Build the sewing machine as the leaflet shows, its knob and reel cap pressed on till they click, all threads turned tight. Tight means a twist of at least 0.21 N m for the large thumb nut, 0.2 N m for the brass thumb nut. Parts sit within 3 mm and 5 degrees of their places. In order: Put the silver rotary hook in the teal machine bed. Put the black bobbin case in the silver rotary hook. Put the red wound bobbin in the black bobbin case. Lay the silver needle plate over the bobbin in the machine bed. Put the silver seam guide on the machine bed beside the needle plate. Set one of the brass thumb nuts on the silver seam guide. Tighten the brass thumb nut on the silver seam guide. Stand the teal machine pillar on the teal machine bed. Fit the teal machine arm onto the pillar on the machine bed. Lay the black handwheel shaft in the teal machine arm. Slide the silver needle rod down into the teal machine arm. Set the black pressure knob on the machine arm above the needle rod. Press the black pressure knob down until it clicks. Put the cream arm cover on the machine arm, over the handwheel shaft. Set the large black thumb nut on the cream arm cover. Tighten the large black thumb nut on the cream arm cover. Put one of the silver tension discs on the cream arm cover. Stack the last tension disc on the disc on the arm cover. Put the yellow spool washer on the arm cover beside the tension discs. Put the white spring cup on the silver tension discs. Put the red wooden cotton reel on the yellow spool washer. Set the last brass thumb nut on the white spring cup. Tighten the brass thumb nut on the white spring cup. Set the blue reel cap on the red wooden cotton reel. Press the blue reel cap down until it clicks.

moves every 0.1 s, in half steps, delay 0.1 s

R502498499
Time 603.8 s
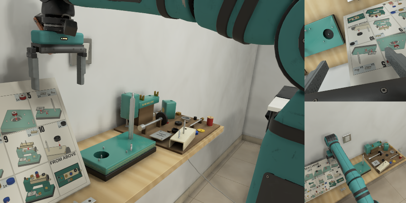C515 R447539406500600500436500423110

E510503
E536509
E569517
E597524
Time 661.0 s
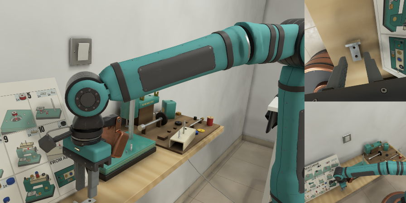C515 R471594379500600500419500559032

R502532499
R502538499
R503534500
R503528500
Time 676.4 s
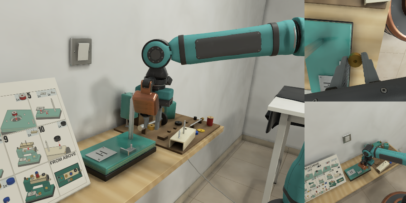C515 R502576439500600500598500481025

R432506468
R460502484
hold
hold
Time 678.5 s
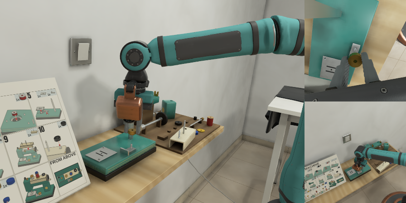C515 R491580435500600500600500493025

R502536500
R502528500
R502520500
R502518500
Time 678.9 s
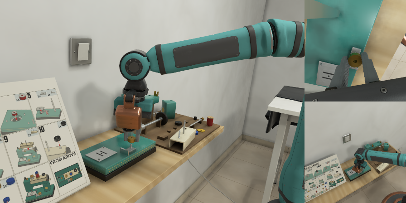C515 R491585435500600500600500493025

R504516500
R504516500
hold
R502504502
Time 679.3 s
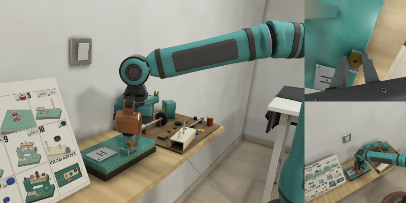C515 R491589435500600500600500493025

hold
hold
R502498502500546500500
R502498500500592500500
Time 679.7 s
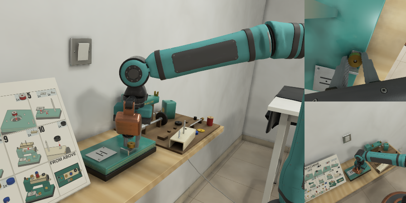C515 R491589435500600500600500492025

R502498502500630500500
R502500501500644500500
R503500501500646500500
R503500500500648500500
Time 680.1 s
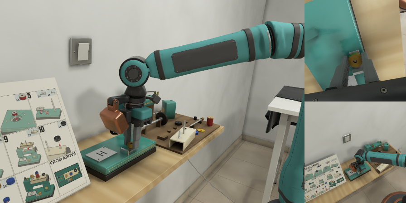C515 R491589434500600500564500424025

R503500500500648500500
R503500499500648500500
R502500501500648500500
R502500500500642500500
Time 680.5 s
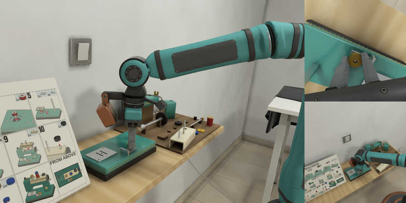C515 R491589434500600500487500401025

R502500502500604500500
R503500501501550502510
R503500501501476502505
R503498501501414502500
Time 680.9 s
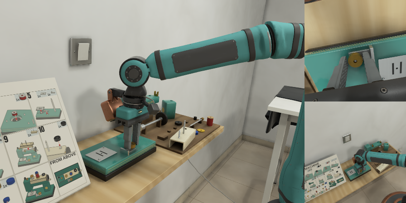C515 R491589435500600500448500415035

R504496500500374500500
R502496499500358500500
R502498500500354500500
R502498500500352500500
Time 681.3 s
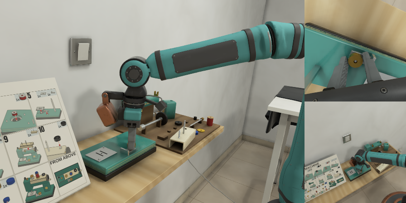C515 R491589434500600500522500402030

R502498500500352500500
R502498501500352500500
R502498501500352500500
R503498500500360500500
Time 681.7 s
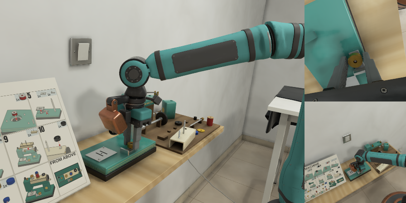C515 R491590434500600500581500442030

R503496501500398500500
R503496501500450500486
R502496500500524500500
R502498500500586500500
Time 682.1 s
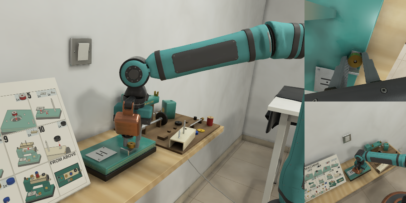C515 R491589435500600500600500490025

R502498500500626500500
R502498499500642500500
R503498501500646500500
R503498500500648500500
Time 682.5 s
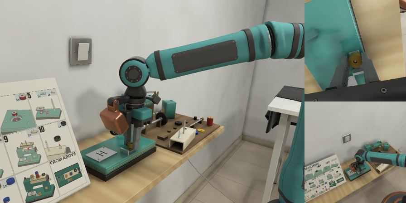C515 R491589435500600500572500431025

R503498500500648500500
R502498501500648500500
R502498501500648500500
R502498500500642500500
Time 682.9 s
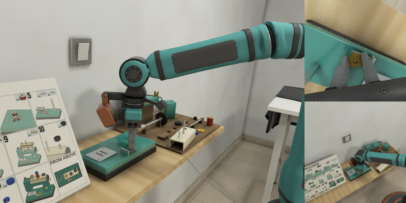C515 R491589434500600500487500401025

R502498502500602500500
R503498501501558502500
hold
hold
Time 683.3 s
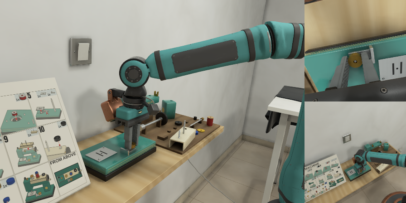C515 R491589434500600500445500417025

hold
hold
R501498502500452500510
R501498502500406500505
